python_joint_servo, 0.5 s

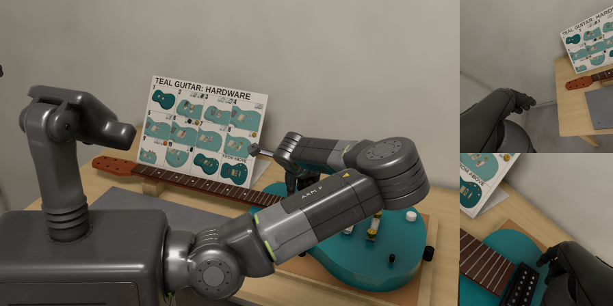R joints -14 115 10 118 68 -52 75, 463 -416 95, 0 0 -100, 91 -41 0, 49, tips 15 3 125, 15 90 126, 7 43 75, -10 40 66, -22 39 59. L joints 139 51 -68 94 96 -115 46, 389 268 460, 1 -1 -100, -100 0 -1, 96, tips 15 12 123, 21 -106 124, 4 -106 125, -13 -107 122, -28 -104 102. Torso joints 226. Base. Camera -529 -263 817, 86 2 -51, 1 -100 -2
right.servo_j([-0.251, 2.014, 0.169, 2.054, 1.184, -0.916, 1.308])
right.gripper.move(0.049)
right.move_thumb(0.015, 0.003, 0.125)
right.move_index(0.015, 0.090, 0.126)
right.move_middle(0.007, 0.043, 0.075)
right.move_ring(-0.010, 0.040, 0.066)
right.move_little(-0.022, 0.039, 0.059)
left.servo_j([2.418, 0.884, -1.187, 1.639, 1.672, -2.012, 0.795])
left.gripper.move(0.096)
left.move_thumb(0.015, 0.012, 0.123)
left.move_index(0.021, -0.106, 0.124)
left.move_middle(0.004, -0.106, 0.125)
left.move_ring(-0.013, -0.107, 0.122)
left.move_little(-0.028, -0.104, 0.102)
torso.move(0.226)
base.move(0.000, 0.000, 0.000)

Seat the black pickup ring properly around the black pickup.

right.servo_j([-0.037, 2.025, 0.156, 2.043, 1.385, -1.028, 1.141])
right.gripper.move(0.048)
right.move_little(-0.021, 0.039, 0.059)
